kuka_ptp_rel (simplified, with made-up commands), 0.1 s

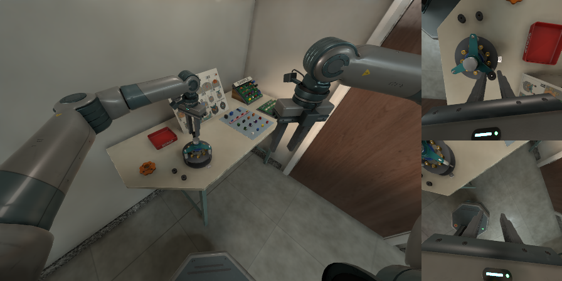R joints 105 56 -85 131 -72 98 -104, 439 -264 1008, 0 0 -100, 0 -100 0, 50. L joints 88 16 -87 78 88 -92 -156, 682 42 874, 0 0 -100, 61 79 0, 32. Torso joints 623. Base. Camera 138 -7 1351, 71 -5 -70, -7 -100 0

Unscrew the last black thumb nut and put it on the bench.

R: PTP_REL {A1 0.09, A2 -0.01, A3 0.04, A4 -0.06, A5 0.11, A6 0.06, A7 -0.02}
L: PTP_REL {A1 -0.06, A2 0.02, A3 0.25, A4 -0.03, A5 -0.09, A6 -0.19, A7 11.00}
L: GRIP(4.5)
SET_torso({t1 -0.9})
